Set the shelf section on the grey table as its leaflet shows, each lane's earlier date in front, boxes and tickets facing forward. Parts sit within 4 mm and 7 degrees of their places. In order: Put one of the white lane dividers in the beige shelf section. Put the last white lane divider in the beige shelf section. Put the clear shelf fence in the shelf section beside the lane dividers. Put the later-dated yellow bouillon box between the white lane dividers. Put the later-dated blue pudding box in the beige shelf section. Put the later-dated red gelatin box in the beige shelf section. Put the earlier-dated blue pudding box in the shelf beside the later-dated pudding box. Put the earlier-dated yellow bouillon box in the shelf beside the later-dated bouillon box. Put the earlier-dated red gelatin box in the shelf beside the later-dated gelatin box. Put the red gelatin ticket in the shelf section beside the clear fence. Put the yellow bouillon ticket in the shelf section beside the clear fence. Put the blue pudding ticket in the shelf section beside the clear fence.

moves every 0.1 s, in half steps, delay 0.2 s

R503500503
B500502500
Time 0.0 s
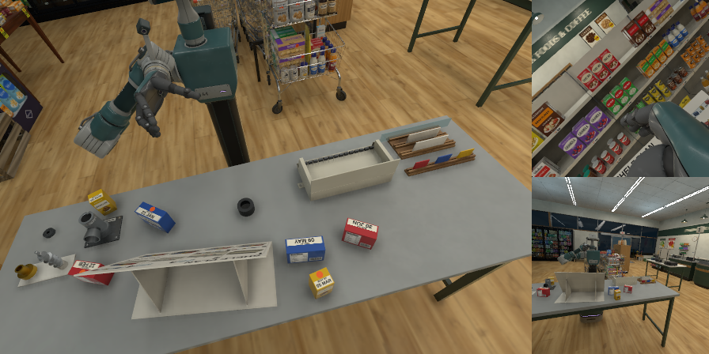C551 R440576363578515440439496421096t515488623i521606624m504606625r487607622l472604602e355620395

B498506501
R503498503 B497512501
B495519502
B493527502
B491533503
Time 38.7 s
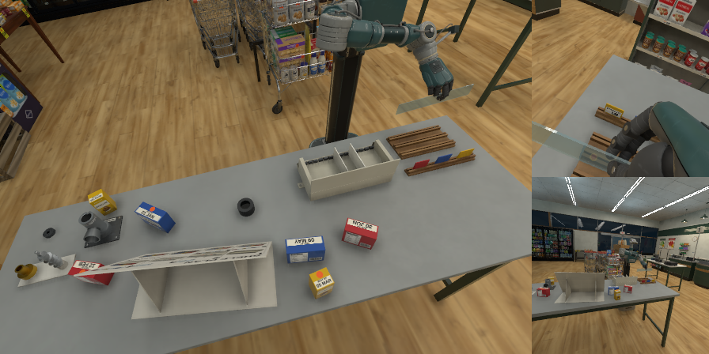C551 R642650453532595503521496402000t515539624i524552625m506553625r490542556l478541551e541589460

hold
B500498500
B501494500
B502487500
B503479500
B504472501
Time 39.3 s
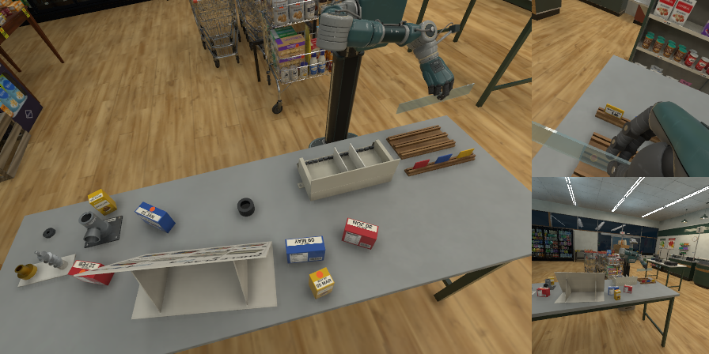C551 R641650453532595503521496402000t515539624i524552625m506553625r490542556l478541551e541588459

R497500503498500499500 B505465501
B506459501
B507454501
B507450501
B508446501
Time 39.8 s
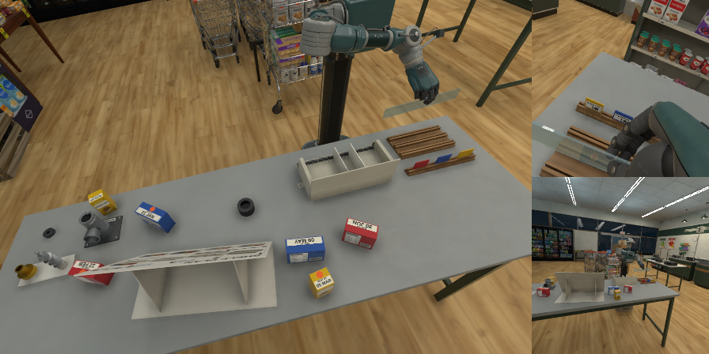C551 R626650447532595503521495402000t515539624i524552625m506553625r490542556l478541551e528588454

B508443501
R501498503 B509440502
B508439502
B509438502
B509438501
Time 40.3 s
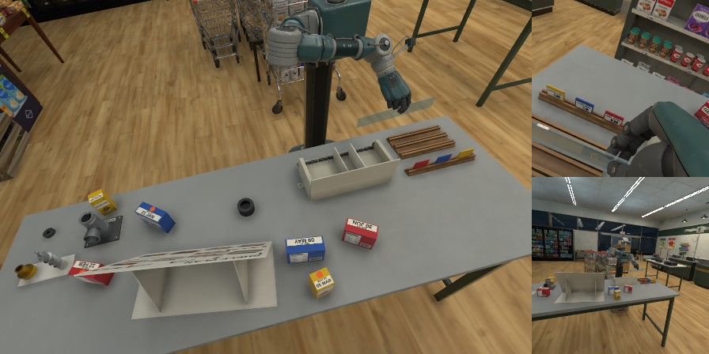C551 R600650438532595503522495402000t515539624i524552625m506553625r490542556l478541551e502588444

B509439501
B508442501
B508445501
B508448501
B507452501
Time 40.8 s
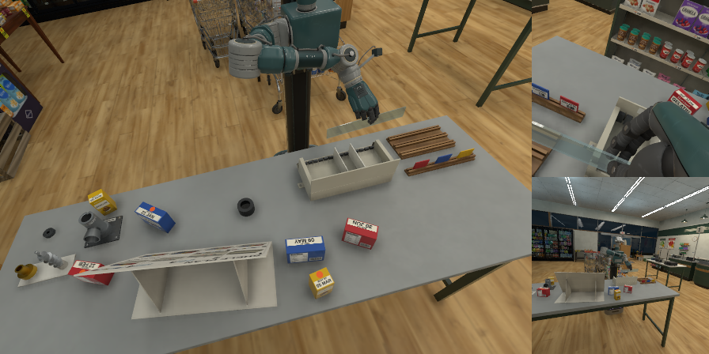C551 R572650427533595503522496403000t515539624i524552625m506553625r490542556l478541551e474588433

B506458501
B505464501
B504470501
B503477501
B502484500
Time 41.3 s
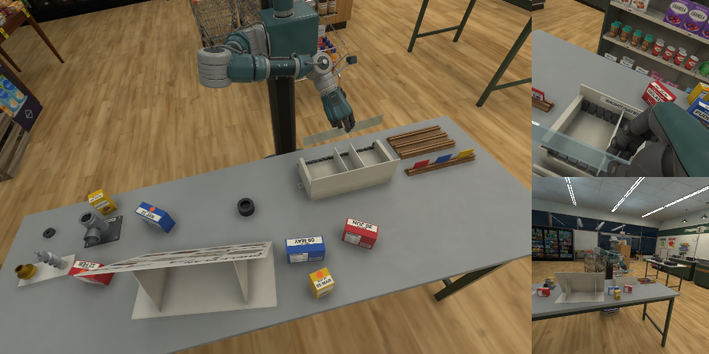C551 R551650419533595503522495403000t515539624i524552625m506553625r490542556l478541551e453588425

B501491500
hold
hold
hold
hold
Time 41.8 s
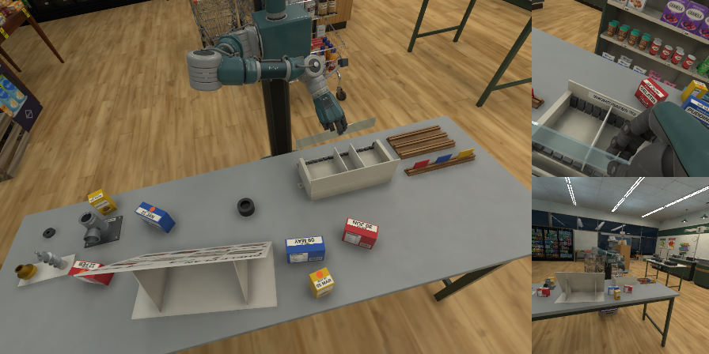C551 R546650418532595503522495403000t515539624i524552625m506553625r490542556l478541551e446588422

hold
hold
hold
hold
R506508506
R514518509
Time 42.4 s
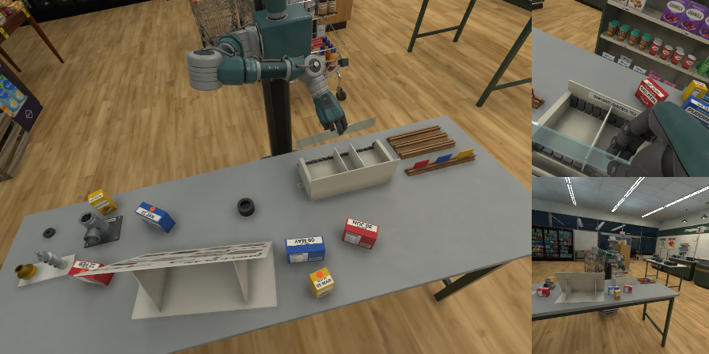C551 R546650418532595503522495403000t515539624i524552625m506553625r490542556l478541551e446588422

R520536511
R521544513
R513540511
R506526506
hold
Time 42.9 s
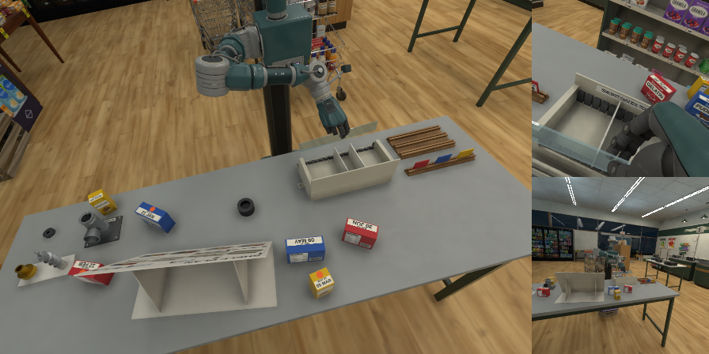C551 R550657419532595503522496403000t515539624i524552625m506553625r490542556l478541551e450592421

hold
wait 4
R503500503
hold
hold
hold
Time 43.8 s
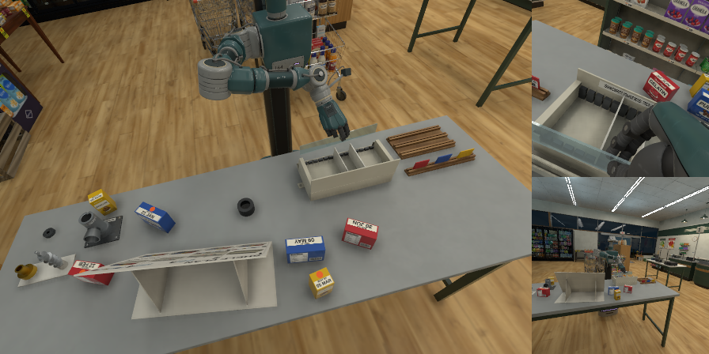C551 R550659419533594503522495403000t515539624i524552625m506553625r490542556l478541551e451595420

hold
R502502501497502501500t502512496i498493497r500501499l500501499
R503506499496502501500
R503508497496504501500e513500500
R504508495496504501500
R504508495495504503500
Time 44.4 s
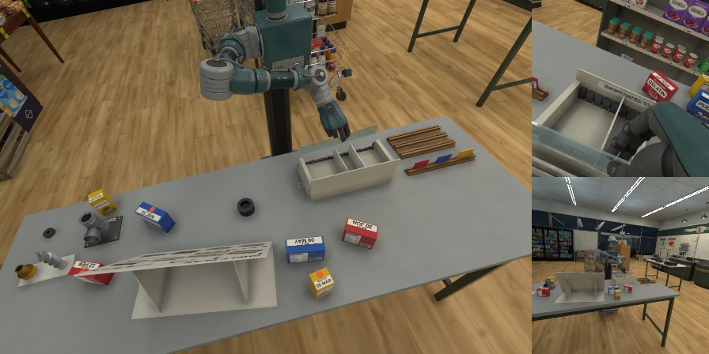C551 R550660419532595501522494403000t515539624i524552625m506553625r490543556l478542551e452595420

R503510497495504503500
R503508497495504503500
R503508497496504501500
R502506494
R502506494496502499500
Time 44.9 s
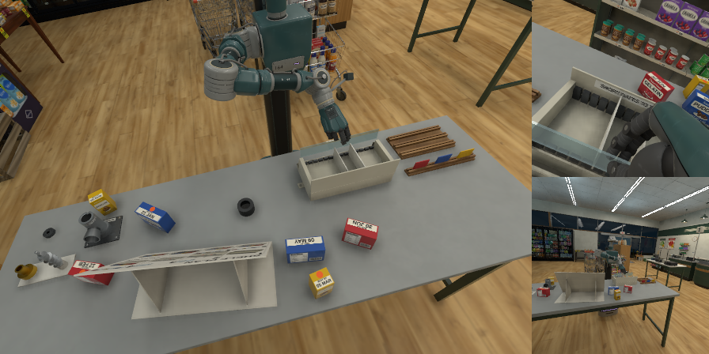C551 R551662417531595496518490402000t515539624i523552625m506553625r490543555l478542551e455596420

R502504492
R503506497
R503508499502500501500
R502510501
R500510500504500501500
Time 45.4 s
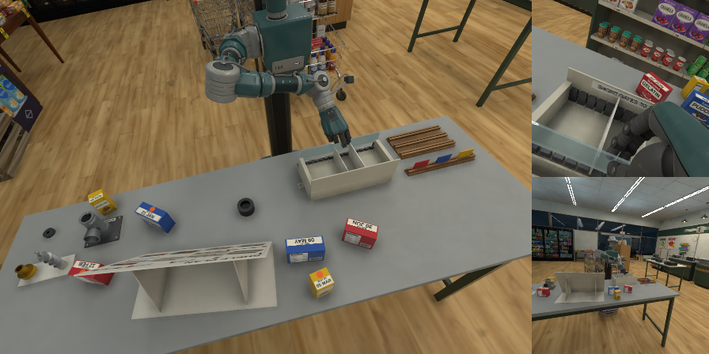C551 R551664415532595494517489402000t515539624i523552625m506553625r490543555l478542551e456597419

R500510500504500501500
R498508499506500502500
R496508501506500502500
R496508501506500502500
R499510502
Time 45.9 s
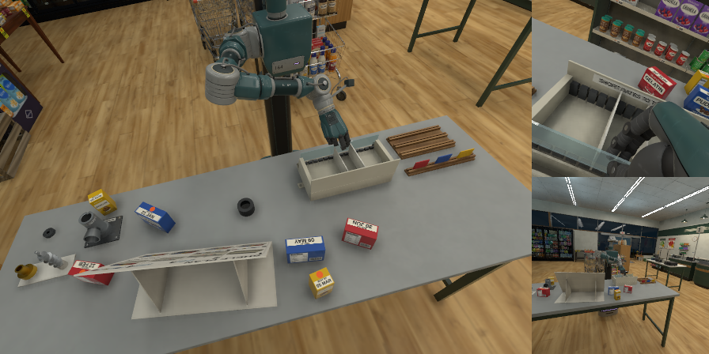C551 R551666415530595498517493402000t515539624i523552625m506553625r490543555l478542551e455599419

R499510502e500498500
R499510502
R499510502
R499512504
R499512504
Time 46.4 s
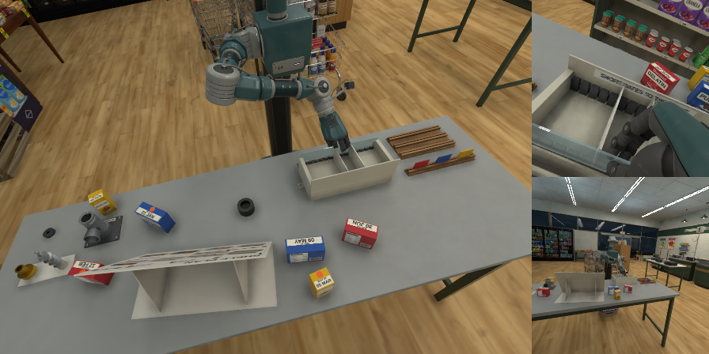C551 R551669415530595500517495402000t515539624i524552625m506553625r490543555l478542551e455599419

R501510504
R501506503
hold
R501502503
hold
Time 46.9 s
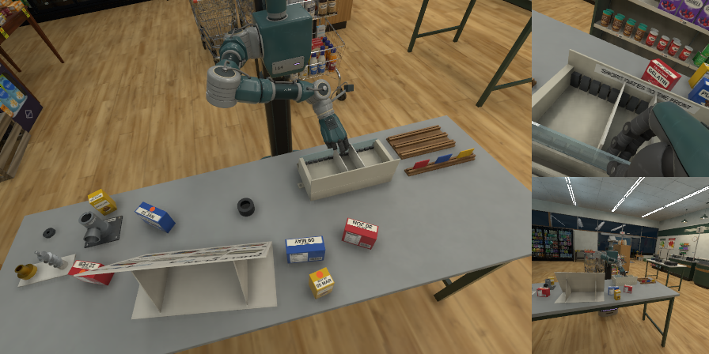C551 R550671415530595500517495402000t515539624i523552625m506553625r490543555l478542551e456601419

hold
R501500503t500507498i499497499m500497498
Rt499500500i500499500m500499500
R501498503t500499500i500501500m500501500
Rt500498500i500502500m500502500
R501498503t500498500i500503500m500502500
R501494503t500498500i500503500m500503500
R501484503t500497500i500505500m500505500r500500501l500500501
R501470503r500499504l500498504
R496448501r500497505l501497504
R482432496i500502500r500498506l501499503e472456510
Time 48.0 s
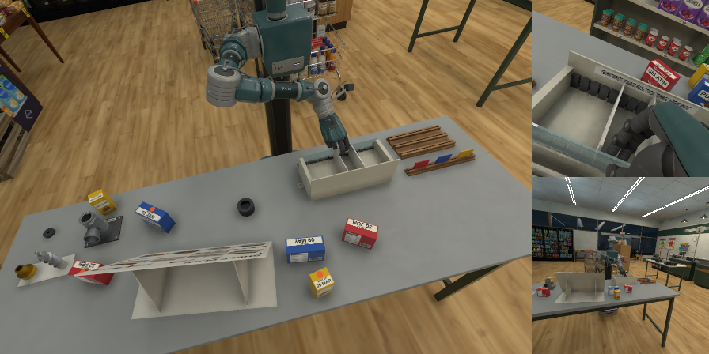C551 R550670415530595500517495402006t515535624i524556625m506557626r490543556l478542551e455600419

R442430484499504502500m500501500l501498503e432450516
R402442471501508504500l501498503e397458526
R371464463501512504500r500500502e375476535
R364484460500516506500r500500502l500500502
R362496460499518508500r500500502
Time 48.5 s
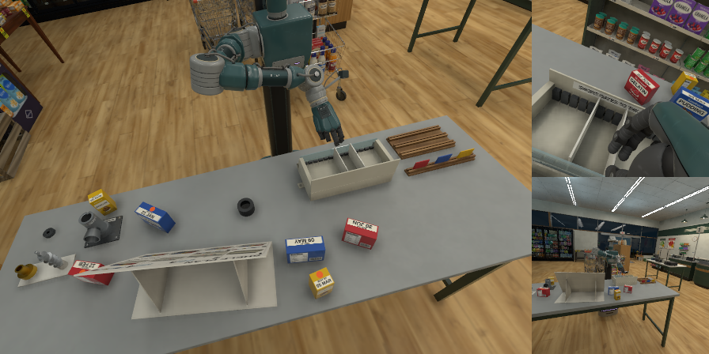C551 R540655412529596499514495401011t515534624i524560625m506560625r490540563l479539556e443590422

R364500460501520511500r500500502e391508553
R364498460501522511500l500501501e399504560
R365498461501524511500e406510562
R366500459501526511500e415518563
R366500459503526511500l501500501e420522565
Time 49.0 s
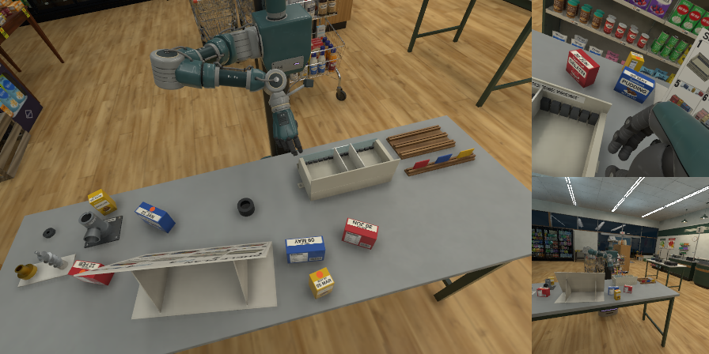C551 R505653401522597495499496400011t515534624i524560625m506560625r490540565l478539559e413590435

R364498458503526511500e433518565
R365498461503528511500
R367498462503528511500
R367500462505528512500
R367498463505528512500
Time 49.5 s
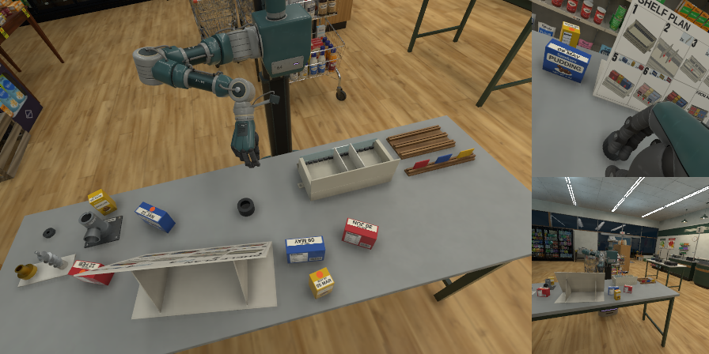C551 R470653390513599494477497403011t515534624i524560625m506560625r490540566l479539560e394595451

R366498467505530512500e472516541
R363498475505530512500e474512542
R362498479506530513500
R361500487507528511500
R360498493507528511500
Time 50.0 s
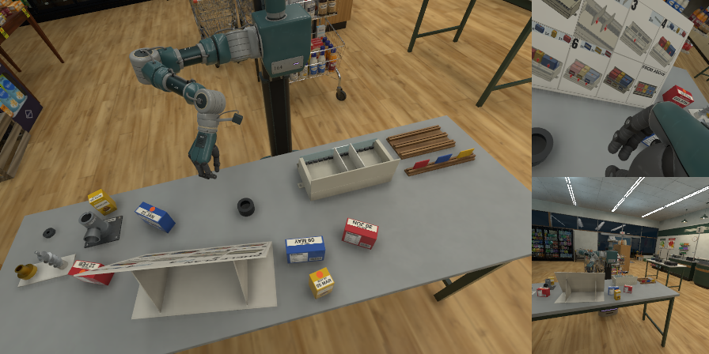C551 R436653381502600496454498411011t515534624i524560625m506560625r490540566l479539560e385600462

R360498497507528511500
R360498499507528511500
R360498499506526508500
R357498500506526508500
R357498500506524508500
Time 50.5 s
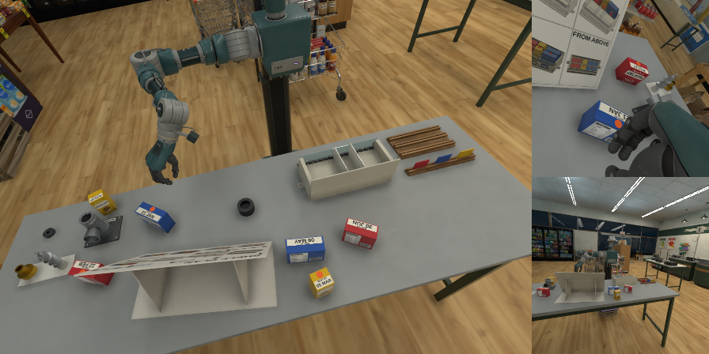C551 R400653379494600504434499425011t515534624i524560625m506560625r490540566l479539560e381605470

R355498500508524509500e504494495
R356496498506522506500e507490485
R356496498506520506500e512484475
R355500500506518506500
R357502500504516506500
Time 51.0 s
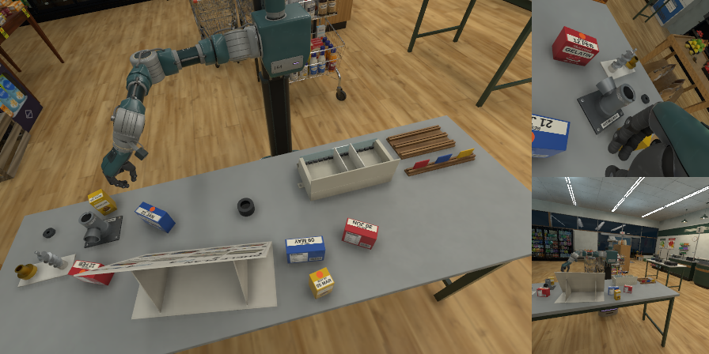C551 R363654378491599512419500441011t515534624i524560625m506560625r490540566l479539560e380605471

R372516499503512505500
R395528500
R437534499499502504500
R473528500
R498516499
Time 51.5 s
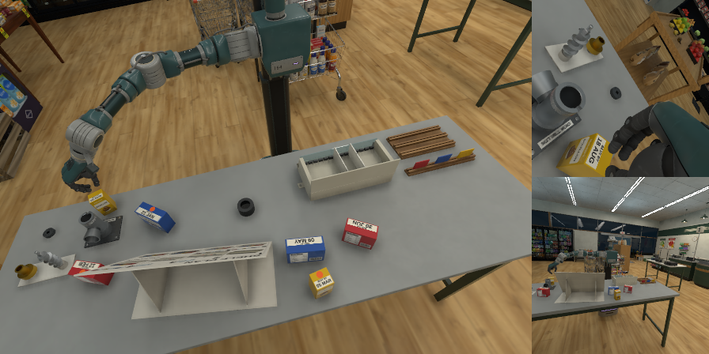C551 R330658378491598519413501451011t515534624i524560625m506560625r490540566l479539560e386604460

R503504503
hold
hold
hold
hold
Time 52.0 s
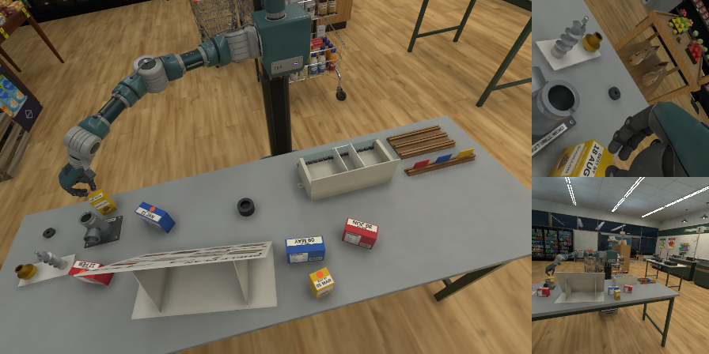C551 R326662377490598518413500451011t515534624i524560625m506560625r490540566l479539560e388605457

hold
R506498506
hold
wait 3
R505502504500498500500t500494500i500506500m500506500
R505506504500496500500t500488500i500511500m500511500
